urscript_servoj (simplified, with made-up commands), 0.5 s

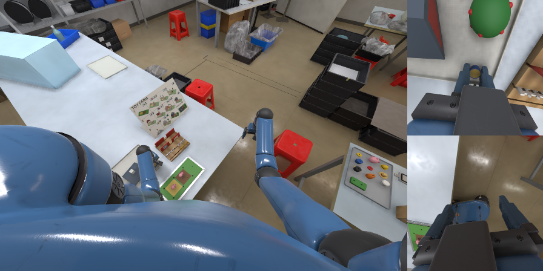R joints -3 29 71 0 -100 3, 606 -185 198, 0 0 -100, 0 -100 0, 94. L joints 39 -1 79 0 -79 28, 344 427 19, 0 0 -100, 92 -40 0, 23. Torso joints 790. Base. Camera 97 16 951, 51 12 -85, 23 -97 0
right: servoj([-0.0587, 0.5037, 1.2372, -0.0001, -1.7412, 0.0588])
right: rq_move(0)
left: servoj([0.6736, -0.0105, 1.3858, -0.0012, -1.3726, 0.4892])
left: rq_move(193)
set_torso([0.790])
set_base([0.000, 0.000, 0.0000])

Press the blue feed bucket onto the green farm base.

right: servoj([-0.0575, 0.5021, 1.2402, 0.0005, -1.7421, 0.0576])
left: servoj([0.6346, -0.0718, 1.5534, -0.0014, -1.4782, 0.5280])
left: rq_move(255)
